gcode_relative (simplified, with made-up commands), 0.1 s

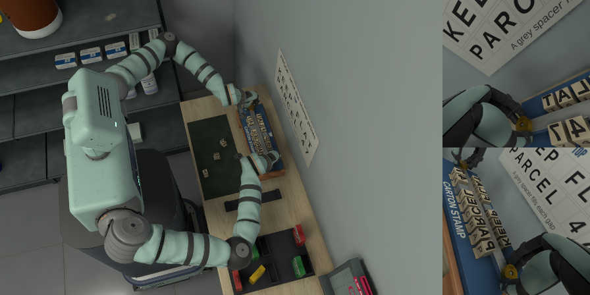R 541 -4 86, 7 3 -100, 89 45 7, 19, tips 13 21 105, 20 53 106, 5 53 105. L 543 260 87, 6 3 -100, -89 -44 -7, 20, tips 13 -21 105, 20 -54 106, 5 -53 105. Base. Camera 276 -512 1321, 7 45 -89, 97 -24 -4

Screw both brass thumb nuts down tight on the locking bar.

T1 G91 G1 X-0.4 Y0.5 Z0.2 A0.0 B0.0 C-4.0 S3.3
T1 M100 (index) 0.1 -1.1 -0.2
T1 M100 (middle) 0.1 -1.2 -0.3
T2 G91 G1 X-0.1 Y0.6 Z0.3 A0.0 B0.0 C-4.0 S2.1
T2 M100 (thumb) 1.0 -6.3 -3.1
T2 M100 (index) 0.0 3.4 -1.5
T2 M100 (middle) 0.0 3.4 -1.6
